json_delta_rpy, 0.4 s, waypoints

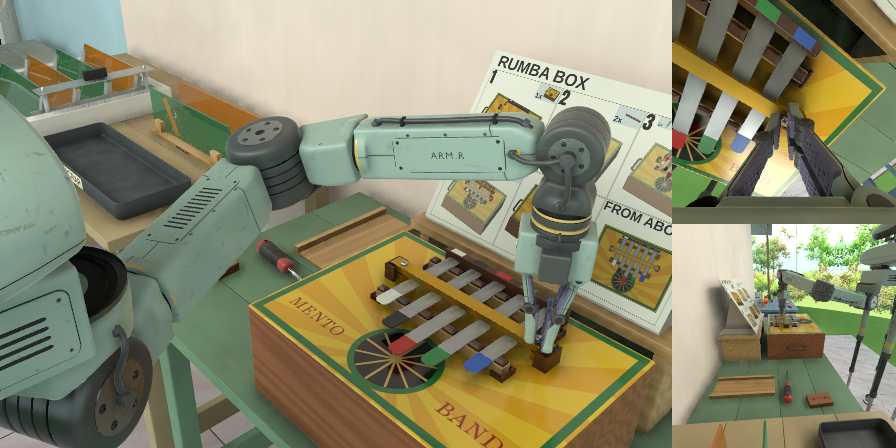R 726 -176 206, 0 0 -100, 54 -84 0, 7. Base. Camera 105 -510 737, 57 66 -50, 75 -66 0

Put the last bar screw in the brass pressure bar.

{"arm": {"position": {"x": 1.0, "y": 0.6, "z": -1.0}, "rotation": {"roll": -0.3, "pitch": -0.5, "yaw": -54.0}, "grip": 0.00}, "base": {"forward": 0.5, "left": 0.4, "turn_left": 0.0}}
